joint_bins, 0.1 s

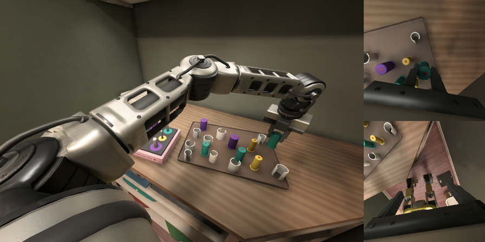R joints 123 41 -88 118 -57 98 -100, 317 -126 270, 0 0 -100, 0 -100 0, 110. L joints 103 8 -109 57 -80 73 46, 607 49 127, 26 -1 -97, -3 -100 0, 30. Torso joints 402. Base. Head 44 34. Camera 104 61 435, 60 58 -56, 70 -72 0

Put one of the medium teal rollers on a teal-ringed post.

128 128 128 128 128 128 128 255 134 144 126 148 127 127 131 63 128 128 128 128 128 128
